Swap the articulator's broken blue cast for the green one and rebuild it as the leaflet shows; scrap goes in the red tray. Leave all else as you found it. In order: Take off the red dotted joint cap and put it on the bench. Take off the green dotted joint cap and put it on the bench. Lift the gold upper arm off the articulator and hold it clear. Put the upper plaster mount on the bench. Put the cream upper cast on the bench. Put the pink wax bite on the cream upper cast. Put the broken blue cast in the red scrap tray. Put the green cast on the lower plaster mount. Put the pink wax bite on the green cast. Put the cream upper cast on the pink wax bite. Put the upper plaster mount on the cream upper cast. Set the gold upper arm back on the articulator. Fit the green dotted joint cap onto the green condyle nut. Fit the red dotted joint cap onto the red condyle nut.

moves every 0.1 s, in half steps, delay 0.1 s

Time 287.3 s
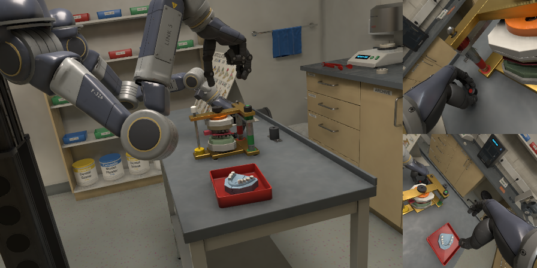C518 R511526441500600500586500552070t515504624i524589625m506590625r490540566l479539560e469542394 L515590528500600500401500516019t515472625i524440626m507437626r490460566l478461560e419551565

Lt502486496i499504498m499506497r500500497
Lt501489497i499504499m500505498r500500497l501500497
L497490499i499505498m500505498r500500497
L497480499r500500497l501500497e510486508
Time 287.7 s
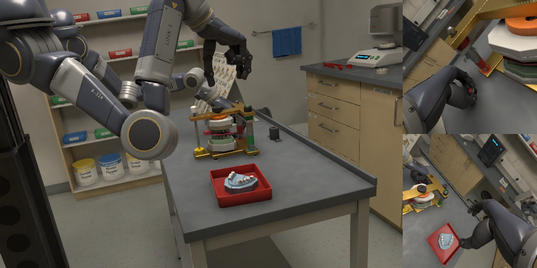C518 R511526441500600500586500552070t515504624i524589625m506590625r490540566l479539560e469542394 L515590528500600500401500516017t515470624i524439625m506438625r490460563l479461557e419551565

L499458498r500500497
L499434498
L500416496i499505499r500500497l500500498
L500406493
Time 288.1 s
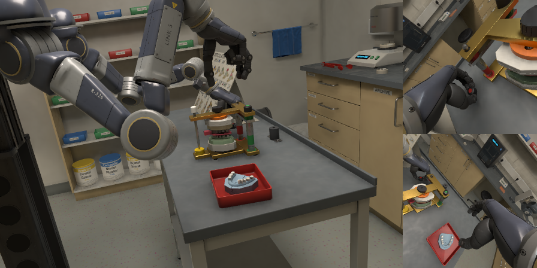C518 R511526441500600500586500552070t515504624i524589625m506590625r490540566l479539560e469542394 L515579527501600500401501516016t515470624i524439625m506438625r490460560l479461554e421547567

L501402487e540450515
L502402480r500499498l500499498e545446512
L504406469500506500500e549446502
L507414455500516500500
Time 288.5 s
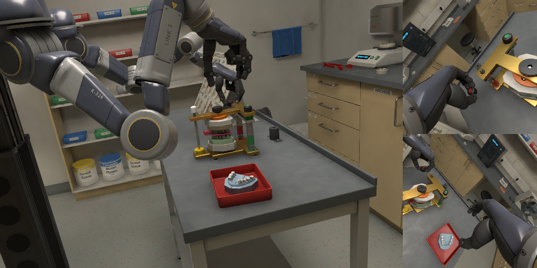C518 R511526441500600500586500552070t515504624i524589625m506590625r490540566l479539560e469542394 L516558524500600500401501517016t515470624i524439625m506438625r491460557l479460552e429538570

L511440443500522500500r499498499l500499499
L514474437500524500500
L511500450500516500500
L504514476
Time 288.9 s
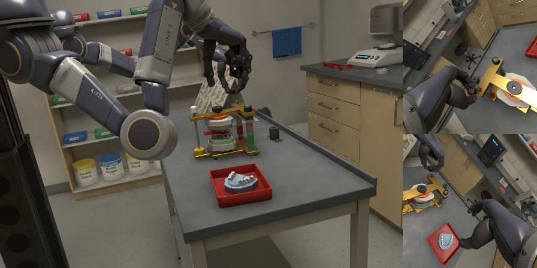C518 R511526440500600500586500552070t515504624i524589625m506590625r490540566l479539560e469542394 L519548512500600500405500532016t515470624i524439625m506438625r490458556l478459551e439529567

L498514494
L497506499
L497502499
hold
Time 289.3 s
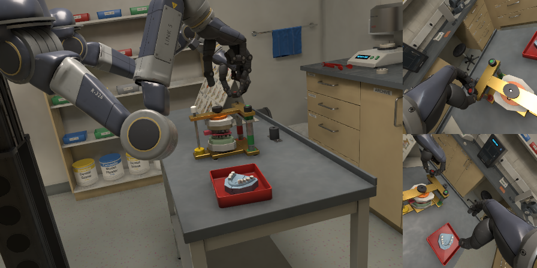C518 R511526441500600500586500552070t515504624i524589625m506590625r490540566l479539560e469541394 L519550510500600500406500533016t515470624i524439625m506438625r490458556l478459551e440530565

hold
hold
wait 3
L497498502
hold
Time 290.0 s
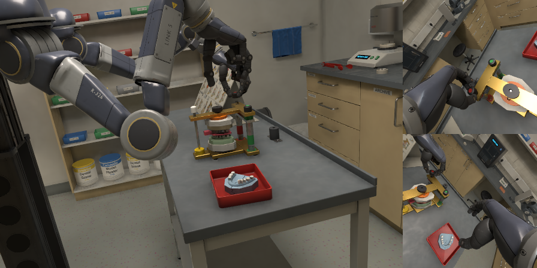C518 R511526441500600500586500552070t515504624i524589625m506590625r490540566l479539560e469541394 L520551510500600500406500533016t515470624i524439625m506438625r490458556l478459551e440530565

hold
L499508503
L502514503
L500516504
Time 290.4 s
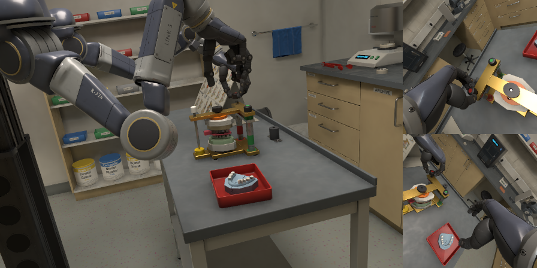C518 R511526440500600500586500552070t515504624i524589625m506590625r490540566l479539560e469541394 L520552510500600500406500533016t515470624i524439625m506438625r490458556l478459551e440531565

L498516501
L497514499
L497512499
hold
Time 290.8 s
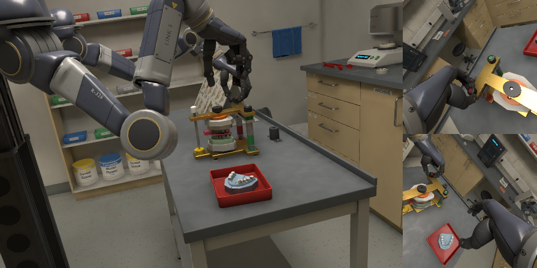C518 R511526440500600500586500552070t515504624i524589625m506590625r490540566l479539560e469541394 L520555510500600500406500533016t515470624i524439625m506438625r490458556l478459551e439533565

hold
hold
Lt500495499i500503499m500503499
Lt500501500i500501500m500501500
L498496501t500502500i500498500m500499500
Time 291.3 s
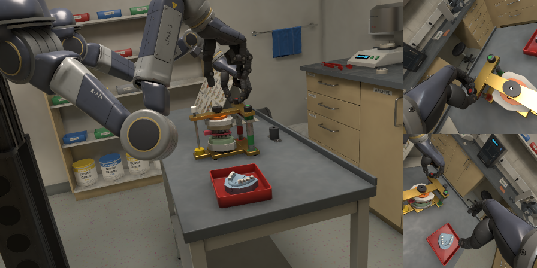C518 R511526440500600500586500552070t515504624i524589625m506590625r490540566l479539560e469541394 L520556510500600500406500533017t515470624i524439625m506438625r490458556l478459551e438533565

L498494501t500503500i500497500m500497500e503492505
L496488500t500503500i500496500m500496500
L496482500t500504500i500494500m500494500r500501502l500501501
L497478499t500502500m500496500r500503503l500502505
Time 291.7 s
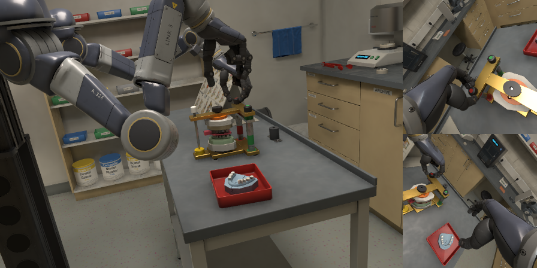C518 R511526441500600500586500552070t515504624i524589625m506590625r490540566l479539560e469542394 L520554511500600500406500533024t515474624i524435625m506434626r490458556l478459551e439532566

L499480498r500501506
L499486498r500500504
Lr500501503l501500502
Lr500500502l501500502
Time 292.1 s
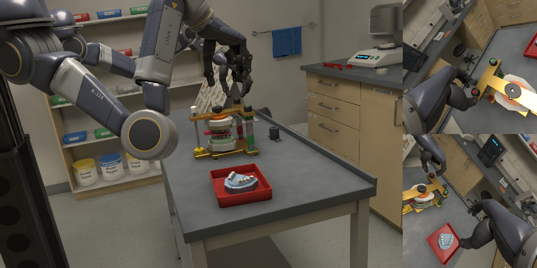C518 R511526440500600500586500552070t515504624i524589625m506590625r490540566l479539560e469542394 L520551510500600500406500533029t515476624i524431625m506431625r490460562l478461556e440530566

Lr500500502
Lt500496500i500504500m500505500r500499503l500500503
Lt500495500i500505500
Lt500495500i500505500m500506500r500500502
Lt500496500i500505500m500506500
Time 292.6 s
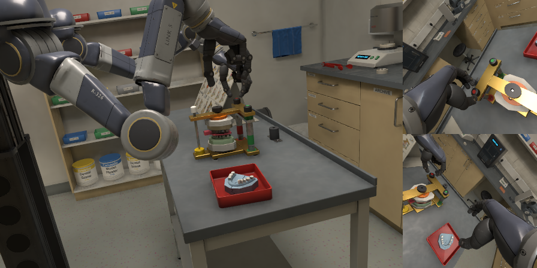C518 R511526441500600500586500552070t515504624i524589625m506590625r490540566l479539560e469542394 L520551510500600500406500533022t515472624i524435625m506435626r490460566l478461559e440530566

Lt500496500i500505500m500506500
Lt500496500i500505500m500506500
Lt500496500i500506500m500506500
Lt500496500i500506500m500506500
